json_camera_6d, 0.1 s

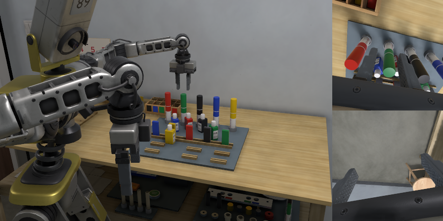R -72 127 734, 4 92 38, 6 -39 92, 110. L 78 -107 1620, 4 92 38, 94 10 -32, 36. Base. Camera 1524, -4 -92 -38
{"right": {"position": [-0.072, 0.127, 0.734], "rotation": [-0.998, 0.012, 0.065, 0.056, -0.385, 0.921], "gripper": 0.110}, "left": {"position": [0.078, -0.107, 1.620], "rotation": [0.334, -0.374, 0.865, 0.942, 0.098, -0.321], "gripper": 0.036}, "base": [0.000, 0.000, 0.000]}

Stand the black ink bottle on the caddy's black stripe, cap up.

{"right": {"position": [-0.072, 0.127, 0.734], "rotation": [-0.998, 0.012, 0.065, 0.056, -0.386, 0.921], "gripper": 0.110}, "left": {"position": [0.105, -0.098, 1.576], "rotation": [0.326, -0.372, 0.869, 0.945, 0.099, -0.312], "gripper": 0.036}, "base": [0.000, 0.000, 0.000]}
